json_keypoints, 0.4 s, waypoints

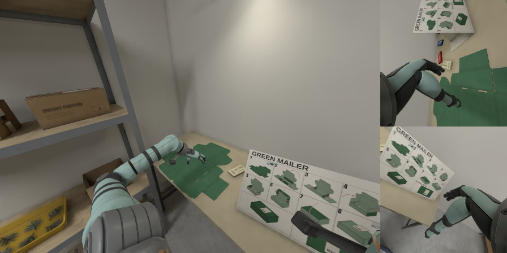R 340 45 341, 0 0 -100, 100 0 0, 81, tips 13 -10 103, 18 89 104, 3 90 105. L 354 593 169, 21 27 -94, -86 52 -4, 75, tips 13 4 105, 18 -83 105, 4 -84 105. Base. Head 62 21. Camera 93 85 645, 40 82 -40, 88 -47 -9
{"right": {"points": [340.2, 44.2, 461.0, 289.8, 44.5, 341.0, 390.4, 44.6, 340.9], "thumb": [12.6, -10.3, 103.3], "index": [17.8, 89.0, 104.3], "middle": [3.4, 89.6, 105.3]}, "left": {"points": [328.7, 560.9, 282.1, 313.2, 617.8, 167.2, 394.9, 568.5, 171.4], "thumb": [12.8, 4.4, 104.6], "index": [17.8, -83.4, 105.5], "middle": [3.5, -83.9, 105.2]}, "base": [0.0, 0.0, 0.000], "head": [1.077, 0.365]}

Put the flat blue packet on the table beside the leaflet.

{"right": {"points": [340.4, 44.0, 461.2, 289.9, 44.3, 341.3, 390.5, 44.3, 341.1]}, "left": {"points": [328.4, 564.2, 277.3, 314.4, 623.6, 163.4, 395.2, 572.5, 167.0], "thumb": [12.9, 4.8, 104.5], "index": [17.7, -83.8, 105.7], "middle": [3.5, -84.2, 105.2]}}
